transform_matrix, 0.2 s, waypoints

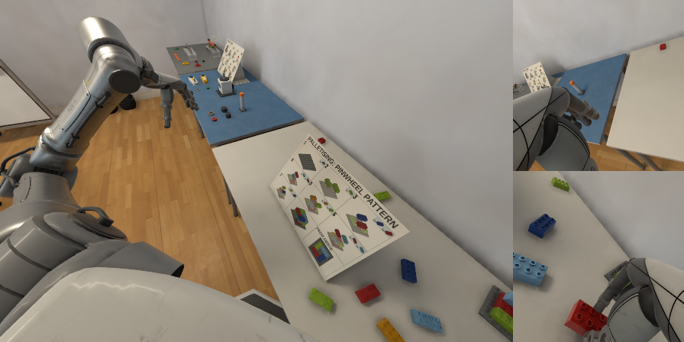R 279 -527 50, 0 0 -100, 98 -19 0, 13, tips 15 30 134, 18 71 135, 7 47 74, -10 43 65. L 494 458 367, 0 0 -100, -100 0 0, 104, tips 9 10 133, 25 -112 135, 7 -113 135, -11 -113 131. Base. Camera 124 31 666, 61 27 -75, 40 -91 0
right matrix: 0.193 0.981 -0.003 0.279 0.981 -0.193 0.001 -0.527 0.000 -0.003 -1.000 0.050; gripper: 0.013; thumb: 0.015 0.030 0.134; index: 0.018 0.071 0.135; middle: 0.007 0.047 0.074; ring: -0.010 0.043 0.065
left matrix: 0.000 -1.000 -0.002 0.494 -1.000 0.000 0.000 0.458 0.000 0.002 -1.000 0.367; gripper: 0.104; thumb: 0.009 0.010 0.133; index: 0.025 -0.112 0.135; middle: 0.007 -0.113 0.135; ring: -0.011 -0.113 0.131
base: 0.000 0.000 0.000

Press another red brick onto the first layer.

right matrix: 0.278 0.961 -0.004 0.350 0.961 -0.278 0.001 -0.541 0.000 -0.004 -1.000 0.089; gripper: 0.000; thumb: 0.020 0.068 0.117; index: 0.023 0.035 0.118; middle: 0.007 0.047 0.069; ring: -0.010 0.045 0.061
left matrix: 0.000 -1.000 -0.001 0.495 -1.000 0.000 -0.001 0.458 0.001 0.001 -1.000 0.366
